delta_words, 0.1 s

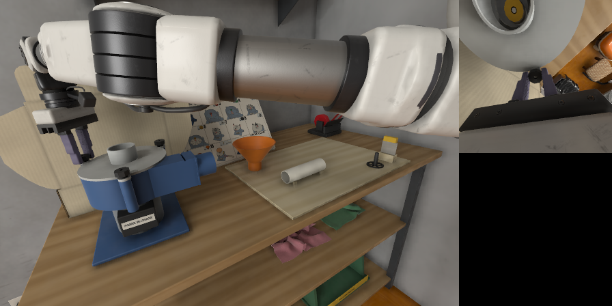R -371 161 470, 0 100 0, -17 0 -99, 25. Base. Camera 362, -3 36 93, 100 9 0

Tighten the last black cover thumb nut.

R right 1 tipaway 0 open 15 B500500500
